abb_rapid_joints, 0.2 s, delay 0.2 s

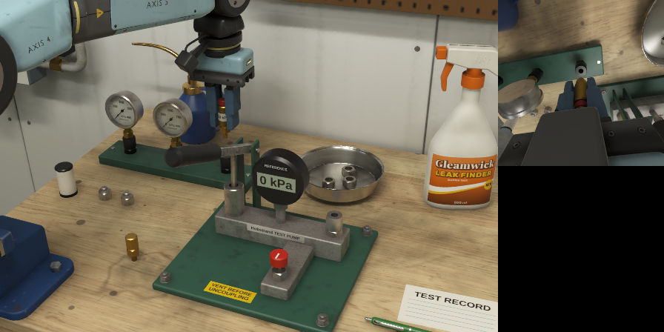R joints 58 54 -4 43 3 83 -16, 608 -750 119, 0 0 -100, -70 -71 0, 20. Camera -379 -431 619, 82 -30 -50, -36 -93 -3
MoveAbsJ [57.6,54.5,-4.3,42.5,3.4,83.3,-15.9], vmax, fine, tool0;
g_MoveTo 20.0;

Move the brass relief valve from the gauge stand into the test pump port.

MoveAbsJ [57.6,54.4,-4.3,41.6,3.4,84.3,-15.9], vmax, fine, tool0;
g_MoveTo 0.0;
